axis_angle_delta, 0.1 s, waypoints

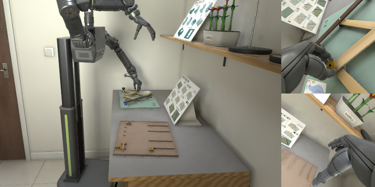R 454 -305 582, 0 0 -100, 100 0 0, 81, tips 13 -10 103, 18 89 104, 3 90 105, -11 90 102, -24 88 86. L 342 436 63, 1 0 -100, -75 66 0, 17, tips 14 -24 104, 20 -54 105, 5 -54 105, -8 -34 48, -18 -34 43. Base. Camera 552 -1537 657, -8 95 -30, 99 10 3

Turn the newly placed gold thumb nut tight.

right position: 0.0 0.0 0.0; rotation: 0.46 -0.86 0.23 0.1
left position: -0.1 0.1 0.0; rotation: -0.01 0.02 -1.00 19.3; gripper: 0.2; thumb: 0.0 -1.4 -0.5; index: -0.1 0.5 -0.2; middle: -0.1 0.7 -0.3; ring: 0.0 0.0 0.0; little: 0.0 0.0 0.0
base: 0.0 0.0 0.1
